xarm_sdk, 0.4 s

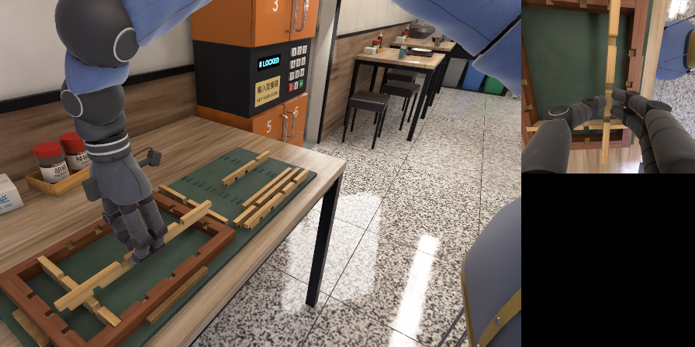R 696 86 99, -8 1 -100, -98 18 8, 6, tips 0 -14 176, 15 14 178, -15 14 177. Base. Camera 344 367 489, 34 -79 -50, -91 -42 4
arm.set_servo_cartesian([696.4, 86.2, 99.0, 175.3, -0.5, -100.2])
arm.set_gripper_position(31)
arm.move_thumb(0.0, -13.9, 175.9)
arm.move_index(15.2, 14.1, 177.6)
arm.move_middle(-15.2, 14.2, 177.4)
base.move(0.0, 0.0, 0.0)

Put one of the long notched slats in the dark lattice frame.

arm.set_servo_cartesian([694.7, 92.2, 85.6, 175.2, -0.1, -99.0])
arm.set_gripper_position(0)
arm.move_thumb(0.0, 12.6, 161.3)
arm.move_index(15.2, -7.7, 167.8)
arm.move_middle(-15.2, -5.8, 168.6)
base.move(0.0, 0.1, 0.0)
